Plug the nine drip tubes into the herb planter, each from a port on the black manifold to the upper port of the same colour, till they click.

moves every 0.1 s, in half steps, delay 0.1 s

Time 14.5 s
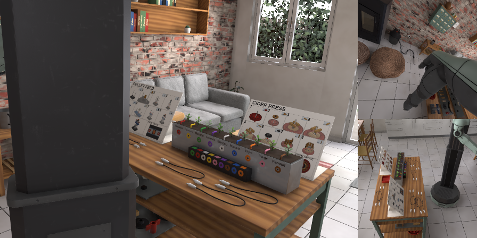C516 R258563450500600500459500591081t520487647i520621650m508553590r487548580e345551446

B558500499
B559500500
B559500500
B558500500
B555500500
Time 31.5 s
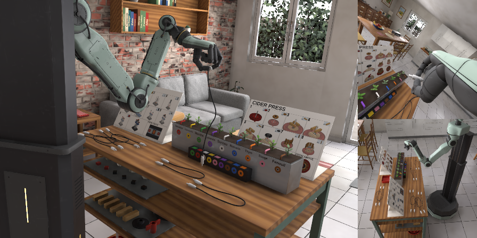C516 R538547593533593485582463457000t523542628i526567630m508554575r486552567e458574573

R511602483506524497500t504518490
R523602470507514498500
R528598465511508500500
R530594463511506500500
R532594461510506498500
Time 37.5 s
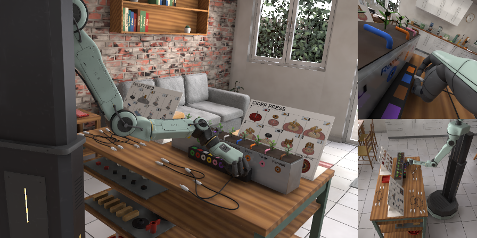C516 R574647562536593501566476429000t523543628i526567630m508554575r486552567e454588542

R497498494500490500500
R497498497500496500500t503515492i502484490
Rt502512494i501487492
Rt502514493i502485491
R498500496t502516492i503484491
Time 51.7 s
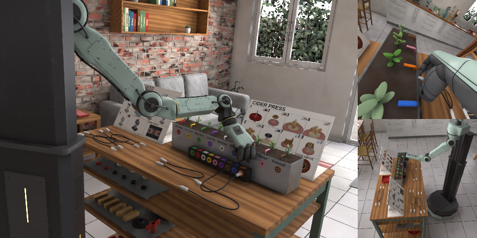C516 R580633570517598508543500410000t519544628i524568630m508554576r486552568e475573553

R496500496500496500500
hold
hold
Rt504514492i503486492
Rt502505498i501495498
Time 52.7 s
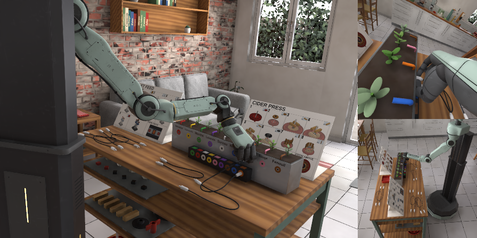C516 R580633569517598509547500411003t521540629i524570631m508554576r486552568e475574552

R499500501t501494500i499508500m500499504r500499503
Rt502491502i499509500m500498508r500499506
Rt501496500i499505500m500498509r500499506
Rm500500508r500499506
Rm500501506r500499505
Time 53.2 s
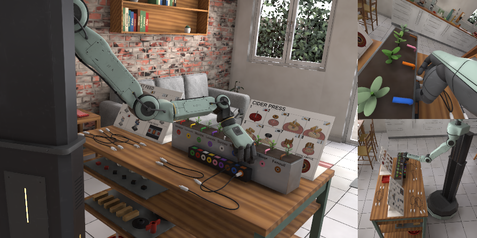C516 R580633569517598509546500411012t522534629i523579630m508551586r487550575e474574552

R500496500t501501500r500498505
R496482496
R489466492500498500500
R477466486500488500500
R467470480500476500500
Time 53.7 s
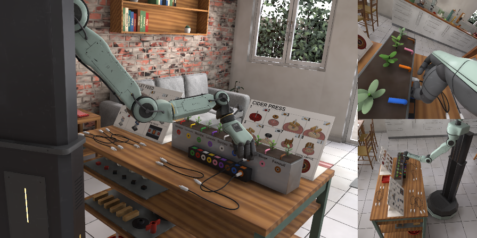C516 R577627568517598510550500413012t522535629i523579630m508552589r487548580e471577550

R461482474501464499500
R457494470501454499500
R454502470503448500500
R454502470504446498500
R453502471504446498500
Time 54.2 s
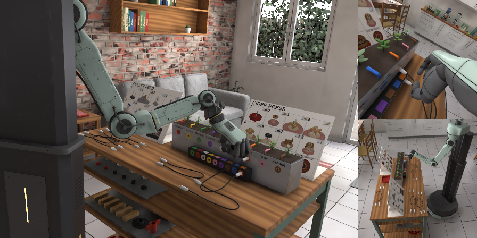C516 R565625560512598518582501443012t522535629i523579630m508552589r487548580e452590536

R451504473504448498500
R451506473504448498500
R451510473504446498500
R450516474506446500500
R451520476504448501500
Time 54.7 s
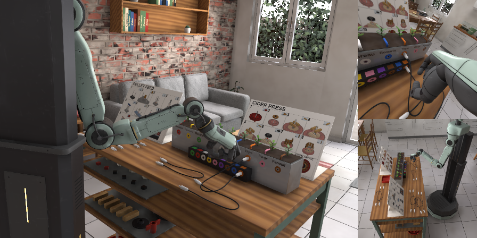C516 R551627553502597525600500491012t522535629i523579630m508552589r487548580e437595526

R456526480504448501500
R459534483504448501500
R463540484504448501500
R469544487504450501500
R477542489503456503500
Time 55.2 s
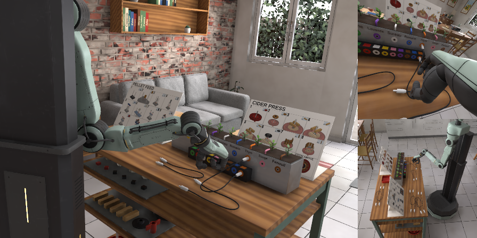C516 R540636548489596526592500540012t522535629i523579630m508552589r487548580e435596522

R483536492501464501500
R490524493501474501500
R493516496500484503500
R497510497499492501500
hold
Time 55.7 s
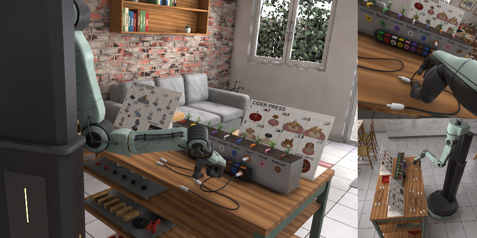C516 R536643546482596523581500559012t522535629i523579630m508552589r487548580e440595521

hold
R493508510
R489516520
R484526529500502500500
R482532530
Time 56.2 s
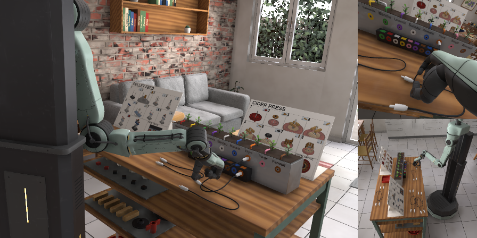C516 R534646550482596523581501559012t522535629i523579630m508552589r487548580e437596522

R485536522
R493536510500502497500
R497530503
R499522501500500500500
R500512500m500500501
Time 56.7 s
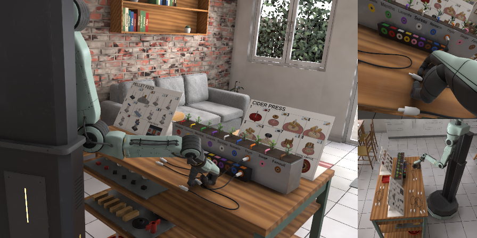C516 R532654553483596523581500558012t523535628i523578630m508552589r487548580e434596522

hold
Rt499500501i500500501
hold
Rm499500500
Rt499502501i500498501
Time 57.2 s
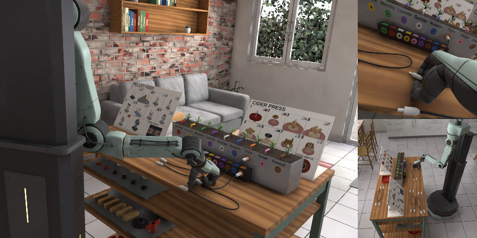C516 R533654553483596523581500558012t523535628i523578630m508552590r487548580e435596522

Rt499504500i500495500
hold
Ri501495500m501500500
Ri501495500
Rt499502501
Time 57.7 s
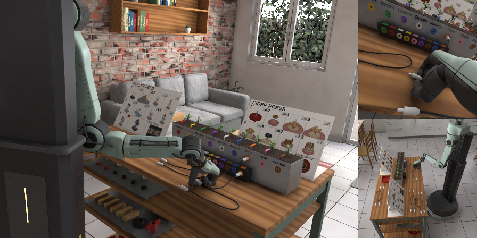C516 R533655553483596523581500558005t523538628i524572630m508552590r487548580e435596522

Rt499502501i500496501
Rt499503501i500496501
Rt500503501i500501500
Rt500505498i501494497m500500499r500500499
Rt501512494i502487493m500500496r500500497
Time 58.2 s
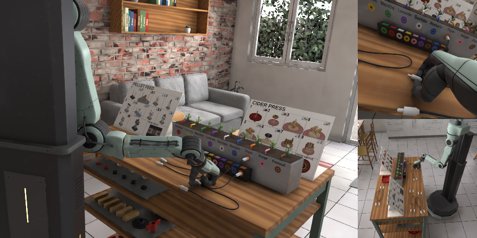C516 R532654553483596523581500558001t523541628i525569631m508552590r487548579e435596522

Rt502518491i504481489r500500496
Rt502518491m500500496r500500496
Rt502518491m500500496r500500497
Ri504483490m500500496r500500497
Rm500500496r500501497
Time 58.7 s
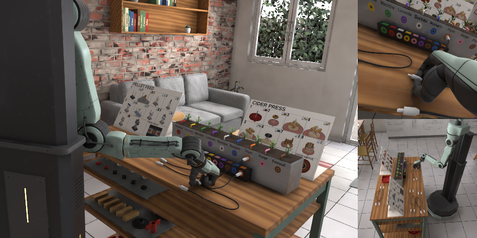C516 R533655553483596523581500558000t523542627i525567630m508553583r487548574e435596522

hold
R496504502t502518491m500500496r500501497
R493500504
R489494512i504482490m500500497r500501497
R483482517i504483490m500501497
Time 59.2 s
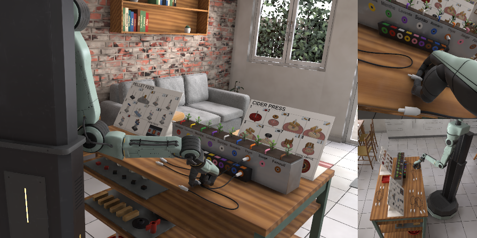C516 R531654554483596523581500558000t522542628i525567630m508553578r487550569e433596523

R478470523t502514494i503486493r500501498
R471458530t501510496i502490495m500501498r500501498
R463448539t501512495i502488494r500502499
R459440543t502514494i503486492
R456434546t502516492i503484490
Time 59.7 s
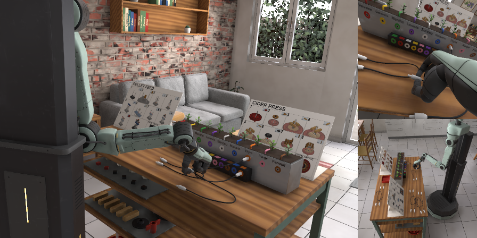C516 R522642564484596523581500558000t522542628i525567631m508554575r487552567e425597524

R457428548t503518491i504482489m500500501
R457422548t503520490i504481488
R460420545501500501500
R466418545
R468416545501500501500
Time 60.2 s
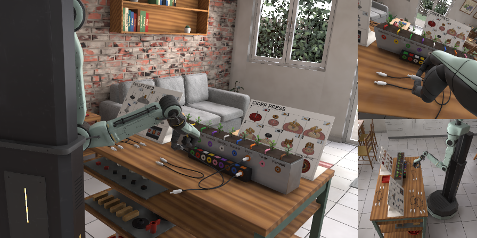C516 R511620576484596523582500558000t521542628i525567631m508554576r487552567e420598524

R470414543501500499500
R471412542
R473412540501502501500
R474412542501502501500
R478412543501502499500
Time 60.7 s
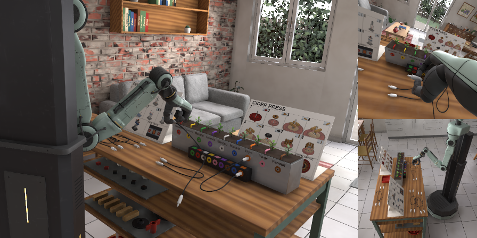C516 R502595588486596524583498556000t521542628i525567631m508554576r487552567e427597528

R487414543504506496500
R494416544506512494500
R502416547507518493500
R511416546508524489500
R521416545510528484500
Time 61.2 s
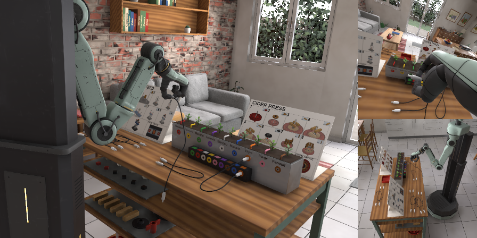C516 R502572600497595530590489543000t521542628i525567631m508554576r487552567e440594540

R522418543508532483500
R519414541508536480500
R515412534507536479500
R508412527505534480500
R502416521505532480500
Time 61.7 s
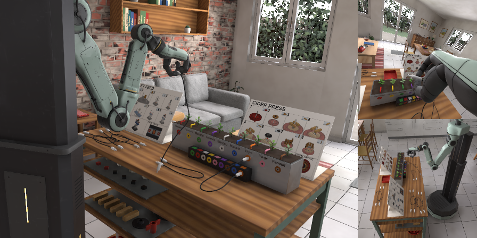C516 R508547611525591534595470510000t521542628i525567631m508554576r487552567e446586560

R497422514504528482500
R497432509504522484500
R497446503503516489500
R497462500500512492500t503519490i504482489
R497476500500508494500t502514493i503486492m500500499
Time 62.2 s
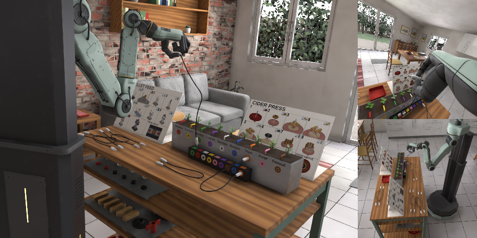C516 R508530612543585531590458491000t521542628i525567631m508554576r487552567e445578575

R499486499t502510495i502489494m500501498r500500499
Rt502509496i502490495m500500499
hold
Rm500500501r500500501
hold
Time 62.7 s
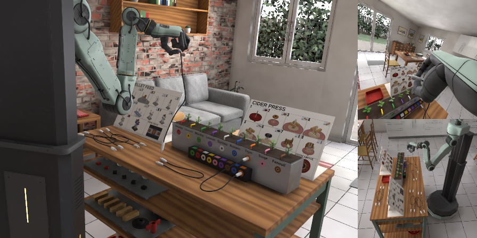C516 R508528612544585530590457489000t522541628i525567631m508554575r487552566e445578577

hold
hold
hold
hold
hold
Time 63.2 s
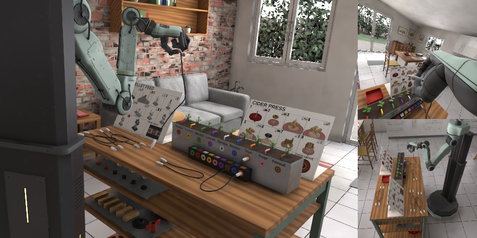C516 R508528612544585530590457489000t522541629i525567631m508555575r487552567e445578577

hold
hold
hold
hold
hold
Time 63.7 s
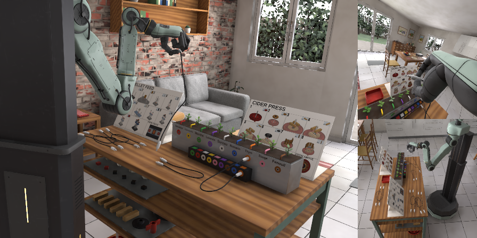C516 R508528612544585530590457489000t522541629i525567631m508555575r487552567e445578577

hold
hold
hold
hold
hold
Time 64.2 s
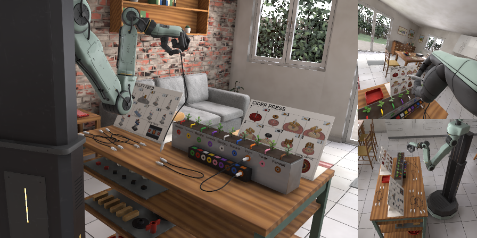C516 R508528612544585530590457489000t522541629i525567631m508555575r487552567e445578577

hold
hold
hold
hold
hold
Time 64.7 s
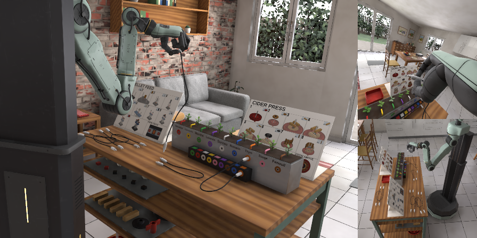C516 R508528612544585530590457489000t522541629i525567631m508555575r487552567e445578577

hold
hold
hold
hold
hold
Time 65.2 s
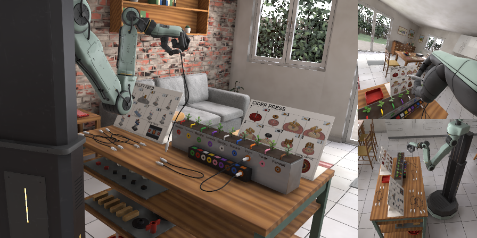C516 R508528612544585530590457489000t522541629i525567631m508555575r487552567e445578577

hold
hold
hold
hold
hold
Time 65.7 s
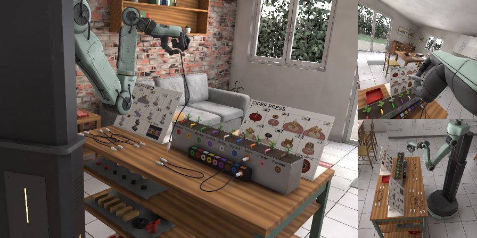C516 R508528612544585530590457489000t522541629i525567631m508555575r487552567e445578577

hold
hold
Rt500510496
hold
hold
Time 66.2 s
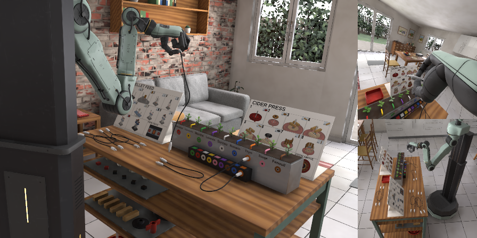C516 R508528612544585530590457489000t521541629i525567631m508555575r487552567e445578577

hold
hold
hold
hold
hold
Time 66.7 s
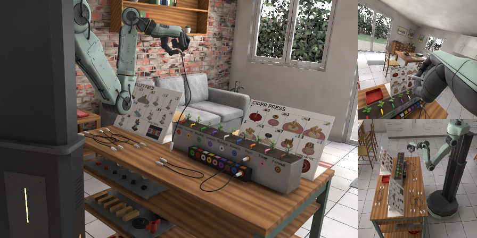C516 R508528612544585530590457489000t520541629i525567631m508555575r487552567e445578577

hold
hold
hold
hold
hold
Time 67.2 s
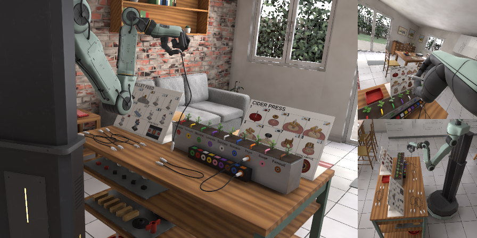C516 R508528612544585530590457489000t520541629i525567631m508555575r487552567e445578577

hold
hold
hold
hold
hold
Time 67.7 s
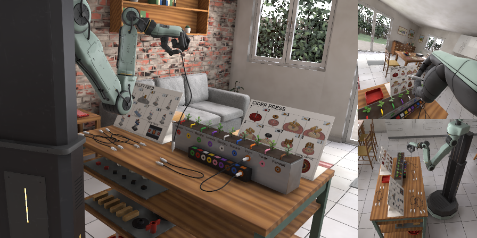C516 R508528612544585530590457489000t520541629i525567631m508555575r487552567e445578577

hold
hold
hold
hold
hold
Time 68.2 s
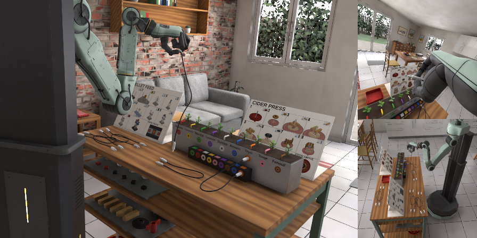C516 R508528612544585530590457489000t520541629i525567631m508555575r487552567e445578577

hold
R501500499500502500500
R511506488497504500500
R522512474494506500500
R535526461494512503500
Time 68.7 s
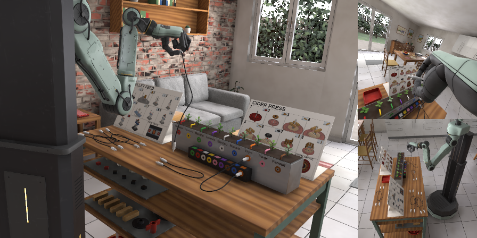C516 R510530610545585527589457488000t520541629i525567631m508555575r487552567e446578575

R541544454493516504500
R543562452496518504500
R540574455499520504500t502511495i502489493
R537584461500522506500t503513494i503487492
R535588467500522506500t503515493i503486491
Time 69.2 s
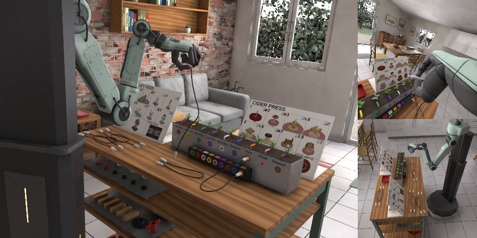C516 R522548597544588517588462473000t520541628i527566631m508555575r487552567e445586560

R533590468502520504500t503516492i501484490
R535592470502520504500t504518491i498484490
R538590469502520504500t505520489i502482488
R539588468500520503500
R540586467499520504500
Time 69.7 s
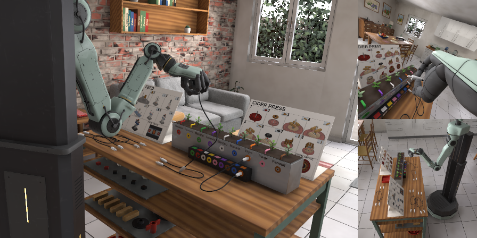C516 R532573588542590510583466456000t520542628i525566631m508555575r487552567e438592547

R543584467499520504500t505519490
R545584465499518504500
R543584464499518504500
R543584464499518504500
R542584462500518506500
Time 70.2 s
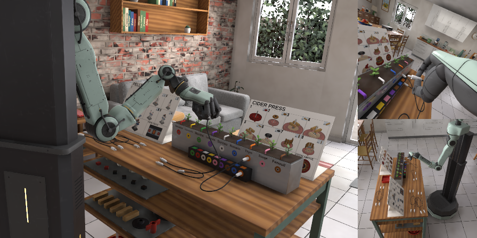C516 R544597577538592501575470442000t521542628i525566631m508555575r487552567e438594542

R542582462502518504500
R540584464502518504500
R539586465502518504500
R539586468503516503500
R533590477504514501500
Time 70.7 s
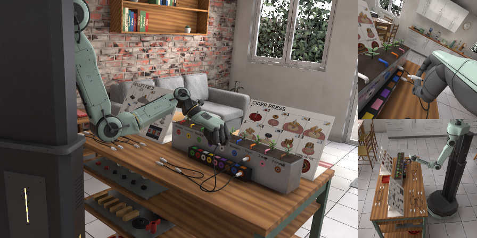C516 R555622567533594497566474429000t521542628i525566631m508555575r487552567e442593541

R525592485504510501500
R518586495
R513576501
R514556500500500500500
R520534497
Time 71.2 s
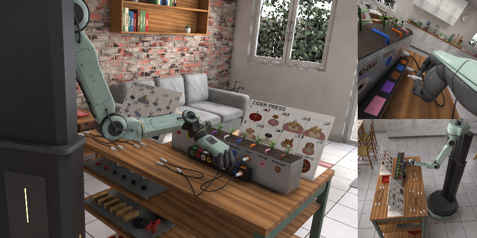C516 R560645565532595496562476426000t521542628i525566631m508555575r487552567e446591542

R520516497
R513508498
Ri504483489
Rt503514493i503486492m500500499r500500499
R500500500t503510496i502490495
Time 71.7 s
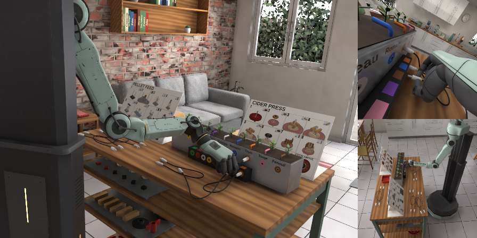C516 R563647564532595497562476426000t521542628i525566631m508555575r487552567e449590543

hold
Rt502510496m500500501
Rr500500501
hold
hold
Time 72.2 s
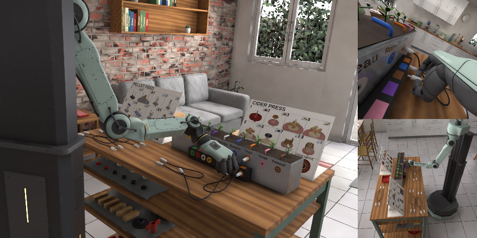C516 R563647564532595497562476426000t521541629i525566631m508555575r487552567e449590543

hold
hold
R501498501499508501500
R504496504497514503500
R507498507497514503500
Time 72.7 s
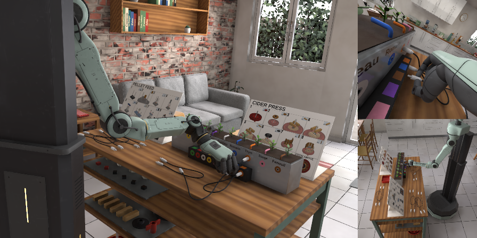C516 R564647564531595494558476423000t521541629i525566631m508555575r487552567e452589545

R510498507497510503500t502512494i502488493
R509498508t503514493i503486492
R507498507500502500500t503516492i503485491
R504500504t504518491i504483489
Rt504520490i504481488
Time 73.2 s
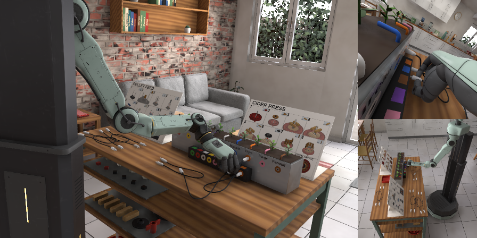C516 R565647566530595491555475420000t521542629i525566631m508555575r487552567e456586548

Rt504521489i504481487
hold
R503498503i504480487
R509498508500508500500
R513498515500516500500
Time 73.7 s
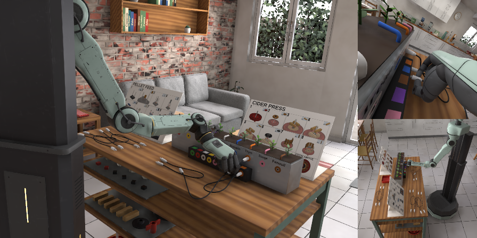C516 R566647566530595490552475418000t520542629i525566631m508555575r487552567e457585549

R516498518500516500500
R516498518500512500500
R515496517500506500500
R513496512
R510496510
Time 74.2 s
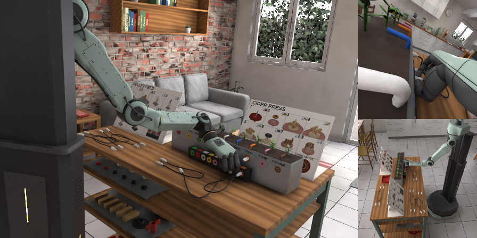C516 R567647568528595487544475414000t518543629i525567632m508555575r487552567e464580554

hold
R503498503500490500500
R497498497500484500500
R496498496500488500500
hold
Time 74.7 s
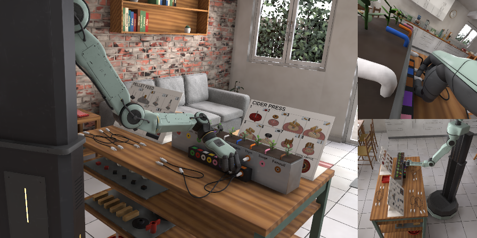C516 R567646568529595490551475417000t520542629i525566632m508555575r487552567e460584551

R497498497500500500500
hold
hold
Rt504514492i502487491m500499503r500498503
Rt503502497i500501496m500499507r500498506
Rt501493501i497510499m500498510r500497510
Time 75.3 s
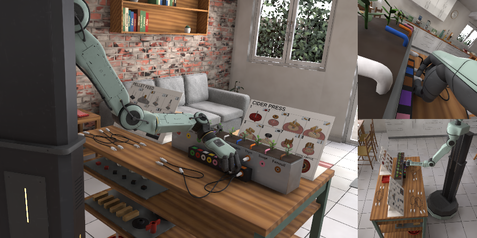C516 R567647567529595490551476417000t521542629i528566631m508554577r487551569e459584551

R500498500t501492502i496512500m499500507r500499507
Rt501492502i497512501m499500507r500499506
Rt500497499i498508500
Rm500500502
Rt500501499m500500501
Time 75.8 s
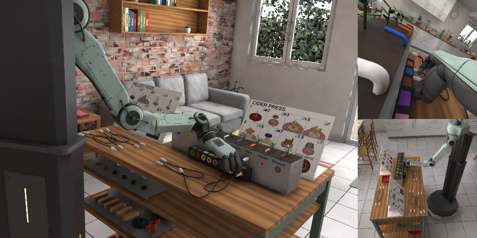C516 R567646567529595490551475417015t522534629i523581630m508553589r487549579e459584551

Ri499500501
R499498501i499499500
R492484503i499498500
R485468505500498500500
R479452508500492500500i500498500
